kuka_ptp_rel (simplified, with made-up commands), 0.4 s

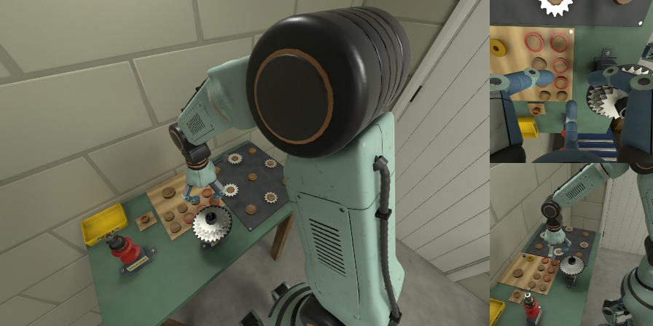R joints -8 11 112 -2 48 -146, 413 58 124, 0 -1 -100, -91 42 0, 50, tips 0 -34 136, 28 16 133, -28 16 133. Torso joints 262. Base. Camera 40 163 645, 57 -40 -71, -58 -82 0

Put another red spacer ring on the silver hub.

PTP_REL {A1 3.59, A2 12.92, A3 -10.92, A4 0.69, A5 -1.63, A6 -10.76}
GRIP(47.7)
SET_thumb({thumb_x 0.0, thumb_y 1.0, thumb_z 0.4})
SET_index({index_x -1.2, index_y -0.7, index_z -1.7})
SET_middle({middle_x 1.2, middle_y -1.1, middle_z -1.4})
